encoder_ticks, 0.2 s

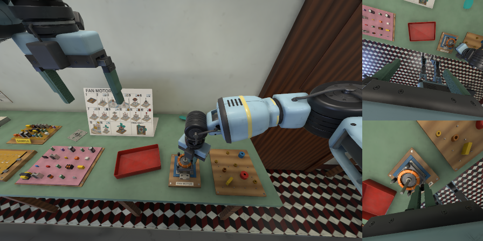R joints 114 16 -112 103 -87 70 -64, 414 -37 137, 0 -1 -100, -51 -86 0, 10. L joints 129 44 -74 108 118 -114 72, 377 212 463, 0 0 -100, 0 -100 0, 110. Torso joints 480. Base. Head 2 42. Camera 144 3 609, 74 3 -67, 3 -100 0
3340,2235,775,3224,1053,2839,1315,10,3521,2553,1210,3273,3393,747,2868,110,480,0,0,2048,2070,2527

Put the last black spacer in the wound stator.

3334,2234,771,3224,1046,2835,1318,8,3521,2553,1210,3273,3393,747,2868,110,480,0,0,2048,2070,2526
